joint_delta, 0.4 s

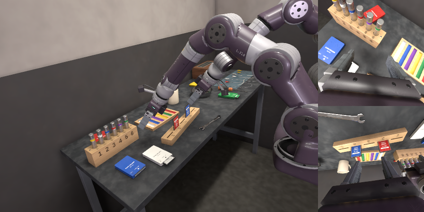R joints -33 7 38 88 -51 17 67, 512 48 168, 60 13 -79, -21 98 1, 59. L joints 2 34 12 90 -56 17 -105, 620 266 126, 53 27 -80, 45 -89 0, 94. Torso joints 685. Base. Camera 17 738 531, 67 -62 -41, -72 -69 -12

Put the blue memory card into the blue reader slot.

R498501500498500502501500 L502500500500501498498500 B512434499
